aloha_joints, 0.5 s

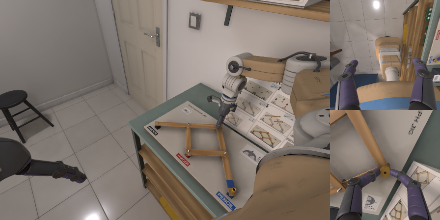R joints 64 73 -78 69 -74 -2 157, 314 -597 66, 0 0 -100, 29 -96 0, 20, tips 0 -18 145, 0 18 146. L joints 128 2 -89 104 -81 37 -74, 283 48 350, -1 0 -100, 0 -100 0, 126, tips 0 75 146, 0 -74 147. Torso joints 580. Base. Head -40 42. Camera 80 -57 636, 57 -48 -67, -64 -77 0
[2.227, 0.032, -1.561, 1.819, -1.419, 0.640, -1.299, 1.00, 0.000, 0.075, 0.146, 0.000, -0.074, 0.147, 1.113, 1.276, -1.366, 1.196, -1.295, -0.038, 2.745, 0.16, 0.000, -0.018, 0.145, 0.000, 0.018, 0.146, 0.580, 0.000, 0.000, 0.000, -0.700, 0.735]

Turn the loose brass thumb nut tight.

[2.228, 0.032, -1.561, 1.819, -1.419, 0.640, -1.299, 1.00, 0.000, 0.075, 0.146, 0.000, -0.074, 0.147, 1.109, 1.275, -1.359, 1.190, -1.297, -0.038, 2.791, 0.14, 0.000, -0.018, 0.145, 0.000, 0.018, 0.146, 0.580, 0.000, 0.000, 0.000, -0.698, 0.735]
